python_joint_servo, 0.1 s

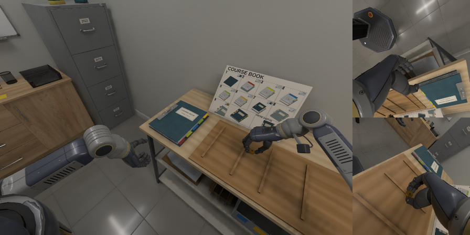R joints 52 68 -70 72 95 -82 -61, 531 -240 87, 0 0 -100, 25 97 0, 17, tips 14 31 124, 24 63 125, 6 63 126, -10 43 56, -22 42 51. L joints 77 66 -92 124 61 -75 -154, 445 217 102, 84 -34 -43, 43 -9 90, 47, tips 15 -16 124, 21 -78 125, 4 -78 125, -13 -78 122, -28 -80 109. Torso joints 527. Base. Camera 115 15 596, 73 14 -66, 19 -98 0
right.servo_j([0.910, 1.190, -1.227, 1.263, 1.658, -1.435, -1.063])
right.gripper.move(0.017)
right.move_thumb(0.014, 0.031, 0.124)
right.move_index(0.024, 0.063, 0.125)
right.move_middle(0.006, 0.063, 0.126)
right.move_ring(-0.010, 0.043, 0.056)
right.move_little(-0.022, 0.042, 0.051)
left.servo_j([1.352, 1.156, -1.601, 2.166, 1.065, -1.311, -2.692])
left.gripper.move(0.047)
left.move_thumb(0.015, -0.016, 0.124)
left.move_index(0.021, -0.078, 0.125)
left.move_middle(0.004, -0.078, 0.125)
left.move_ring(-0.013, -0.078, 0.122)
left.move_little(-0.028, -0.080, 0.109)
torso.move(0.527)
base.move(0.000, 0.000, 0.000)

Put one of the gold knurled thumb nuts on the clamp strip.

right.servo_j([0.908, 1.191, -1.227, 1.262, 1.657, -1.435, -1.061])
right.gripper.move(0.002)
right.move_thumb(0.016, 0.046, 0.120)
right.move_index(0.022, 0.055, 0.122)
right.move_middle(0.006, 0.057, 0.123)
right.move_little(-0.021, 0.041, 0.051)
left.servo_j([1.353, 1.156, -1.602, 2.163, 1.067, -1.309, -2.696])
left.move_middle(0.004, -0.077, 0.126)
left.move_little(-0.028, -0.081, 0.109)
base.move(0.031, 0.052, 0.011)
